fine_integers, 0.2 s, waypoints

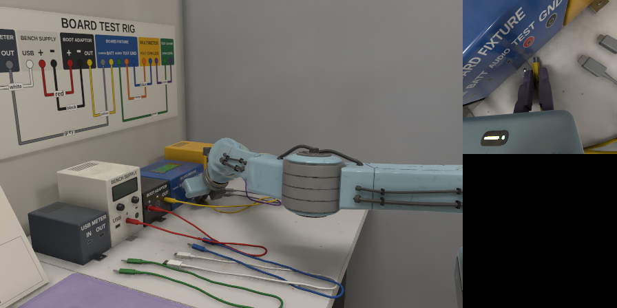R 799 -109 16, 61 -37 -71, -52 -86 0, 10. Base. Camera 279 797 393, 42 -88 -24, -90 -43 0
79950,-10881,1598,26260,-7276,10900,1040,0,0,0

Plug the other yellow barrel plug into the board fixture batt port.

78616,-10410,3598,26251,-7280,10934,4,2,49,0
